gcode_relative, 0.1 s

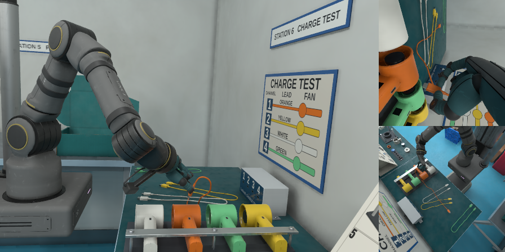R 461 -157 119, 72 0 -69, 9 99 10, 2, tips 14 28 91, 19 47 92, 6 38 53. Base. Camera 345 -799 356, 15 98 -14, 99 -14 5

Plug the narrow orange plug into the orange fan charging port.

G91 G1 X-0.9 Y-2.3 Z-7.1 A0.0 B0.0 C0.0 S0.0
M100 (thumb) 0.9 -3.9 1.1
M100 (index) -0.1 1.5 1.6
M100 (middle) 0.0 0.0 -0.9
